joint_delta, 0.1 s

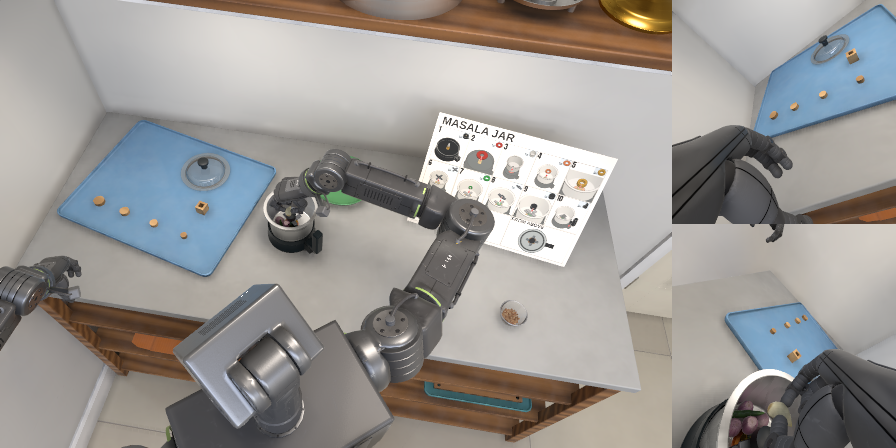R joints 68 67 -68 109 88 -55 -14, 512 -233 124, 6 0 -100, 62 78 4, 4, tips 14 27 90, 15 49 91, 6 37 54, -9 35 48, -18 34 44. L joints 90 65 -92 109 72 -56 30, 544 253 140, 0 0 -100, -94 33 1, 44, tips 13 -11 105, 20 -68 105, 5 -68 105, -8 -34 55, -18 -33 50. Torso joints 665. Base. Camera -97 34 1082, 46 -31 -83, -49 -87 5

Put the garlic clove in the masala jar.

R460497485493475545490496t500504498i501497500m500500500r500500500l500500500 L500500500500500500500501t500500500i500500500r500500499l501500499 B500500500
